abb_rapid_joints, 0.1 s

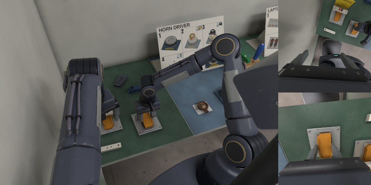R joints 5 51 34 102 -56 58 -106, 444 -65 845, 0 -1 -100, 20 98 -1, 45. L joints -21 -2 2 102 -18 88 24, 336 192 1126, 0 0 -100, 0 -100 0, 110. Torso joints 495. Camera -36 276 1693, 56 -35 -75, -51 -86 1
T_ROB_R: MoveAbsJ [4.8,50.9,33.8,102.3,-56.5,57.6,-106.3], vmax, fine, tool0;
T_ROB_R: g_MoveTo 45.1;
T_ROB_L: MoveAbsJ [-20.8,-1.9,1.6,102.1,-18.5,87.7,24.3], vmax, fine, tool0;
T_ROB_L: g_MoveTo 110.0;
Set_torso [494.6];

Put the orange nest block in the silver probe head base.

T_ROB_R: MoveAbsJ [3.0,53.1,32.8,99.5,-55.4,61.5,-106.9], vmax, fine, tool0;
T_ROB_R: g_MoveTo 35.5;
